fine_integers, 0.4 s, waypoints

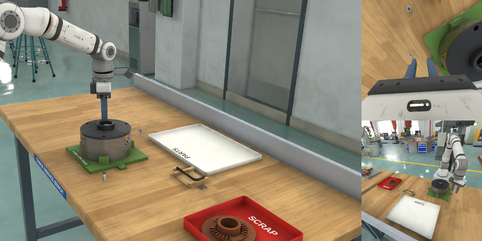R 577 213 92, 0 -1 -100, -36 -93 1, 27. Camera 98 -1075 580, 49 80 -35, 86 -51 4
57727,21340,9246,30791,-5739,-3,2685

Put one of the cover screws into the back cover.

59030,25193,3880,31280,-3020,120,2685
